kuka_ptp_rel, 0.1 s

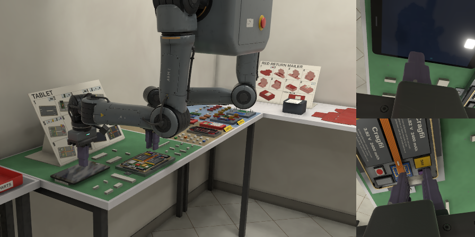R joints -7 2 -22 99 -33 -92 -35, 338 -81 53, 1 -1 -100, 100 -1 1, 21. L joints -3 -2 5 96 -22 -94 19, 409 235 62, 0 -1 -100, 2 -100 1, 0. Torso joints 638. Base. Camera -557 1192 583, 50 -83 -26, -85 -53 3

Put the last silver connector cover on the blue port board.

R: PTP_REL {A1 -0.41, A2 0.65, A3 -1.00, A4 0.07, A5 0.00, A6 0.39, A7 0.50}
R: GRIP(19.0)
L: PTP_REL {A1 -0.05, A2 0.00, A3 0.01, A4 0.04, A5 -0.01, A6 0.00, A7 -0.01}
L: GRIP(0.2)
